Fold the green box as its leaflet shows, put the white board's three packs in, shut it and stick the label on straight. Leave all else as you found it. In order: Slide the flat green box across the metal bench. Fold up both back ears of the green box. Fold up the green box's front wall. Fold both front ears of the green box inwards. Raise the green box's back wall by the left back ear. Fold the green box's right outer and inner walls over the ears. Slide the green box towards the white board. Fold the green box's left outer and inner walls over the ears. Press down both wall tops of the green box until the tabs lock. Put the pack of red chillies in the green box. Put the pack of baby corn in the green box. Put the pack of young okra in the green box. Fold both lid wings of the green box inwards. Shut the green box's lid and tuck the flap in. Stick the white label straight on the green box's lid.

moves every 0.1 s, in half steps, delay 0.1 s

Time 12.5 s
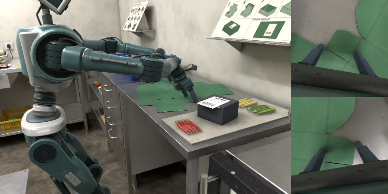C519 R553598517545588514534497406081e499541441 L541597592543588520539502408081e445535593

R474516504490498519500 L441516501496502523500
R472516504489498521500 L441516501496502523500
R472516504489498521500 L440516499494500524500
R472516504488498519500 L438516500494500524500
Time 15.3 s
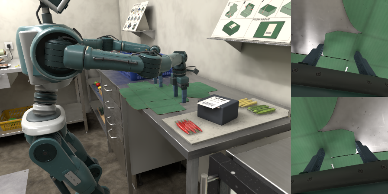C519 R539599520503600506530505405080e498540453 L516598590506600497531495405080e439533600

R493470515506498500500 L506470483
R497478499 L499480498
R504496481 L494496517
R506520481 L494520519
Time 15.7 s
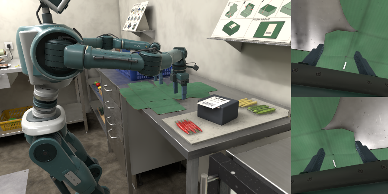C519 R539594520503600507530506405079e499538452 L516594590507600496530495405079e438531601

R502536495 L498536507
R497528514 L503530486
R493508522 L507508478
R493500522 L507498480
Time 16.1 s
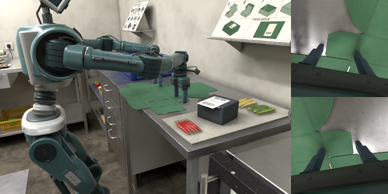C519 R540599519503600508530507405079e498540451 L515598591507600496530494405079e438533601

R496492517 L505488485497500499500
R494474519513498501500 L506472483487502494500
R491454521525496503500 L508456476479502489500
R487444528534496504500 L509446469470504483500
